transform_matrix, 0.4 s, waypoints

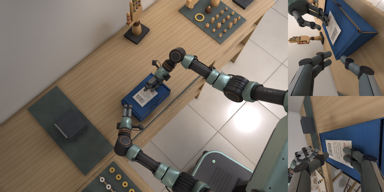R 685 -105 102, 25 69 -68, -21 -64 -73, 35, tips 0 -27 145, 12 26 147, -12 26 147. L 709 54 108, 43 -75 -50, -20 46 -87, 21, tips 0 20 146, 12 -19 147, -12 -19 146. Base. Camera 395 375 1402, 21 -31 -93, -84 -54 -1
right matrix: 0.945 -0.214 0.248 0.685 -0.328 -0.644 0.691 -0.105 0.012 -0.734 -0.679 0.102; gripper: 0.035; thumb: 0.000 -0.027 0.145; index: 0.012 0.026 0.147; middle: -0.012 0.026 0.147
left matrix: -0.879 -0.196 0.434 0.709 -0.474 0.458 -0.752 0.054 -0.051 -0.867 -0.495 0.108; gripper: 0.021; thumb: 0.000 0.020 0.146; index: 0.012 -0.019 0.147; middle: -0.012 -0.019 0.146
base: 0.000 0.000 0.000

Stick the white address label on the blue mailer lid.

right matrix: 0.946 -0.218 0.242 0.684 -0.325 -0.634 0.702 -0.104 0.000 -0.742 -0.670 0.092; gripper: 0.044; thumb: 0.000 -0.028 0.145; index: 0.012 0.037 0.149; middle: -0.012 0.031 0.148
left matrix: -0.776 -0.398 0.490 0.715 -0.626 0.388 -0.676 0.083 0.079 -0.831 -0.550 0.081; middle: -0.012 -0.018 0.146
